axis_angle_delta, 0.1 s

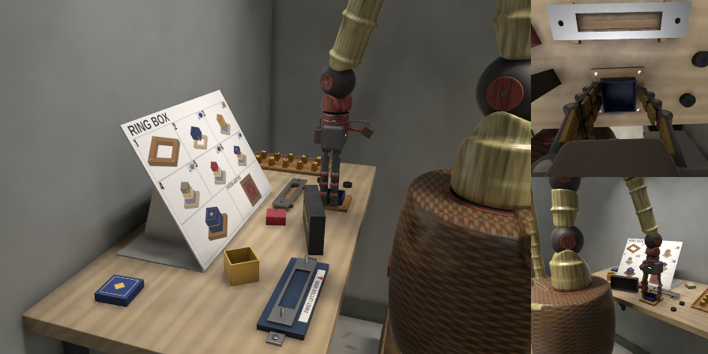R 370 -177 32, -1 0 -100, 5 -100 0, 66. Camera 170 827 444, 33 -88 -35, -93 -36 1

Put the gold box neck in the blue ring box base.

position: 0.0 0.0 0.5
